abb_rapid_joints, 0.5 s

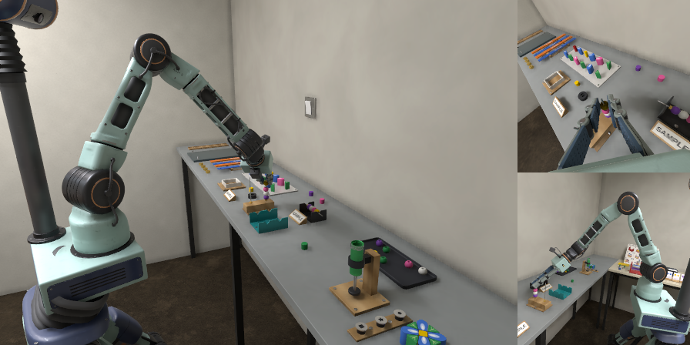R joints -18 28 -29 117 98 44 55, 617 89 117, 58 48 -65, 64 -77 1, 19. Torso joints 320. Base. Camera -106 -868 516, 56 77 -30, 80 -59 -3
MoveAbsJ [-18.0,28.0,-28.8,117.1,97.5,44.2,54.9], vmax, fine, tool0;
g_MoveTo 18.6;
Set_torso [320.0];
Set_base [0.0,0.0,0.0];

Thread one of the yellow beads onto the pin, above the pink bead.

MoveAbsJ [-17.8,28.6,-28.6,117.4,98.5,44.3,53.8], vmax, fine, tool0;
g_MoveTo 14.0;
Set_base [0.0,0.2,0.0];
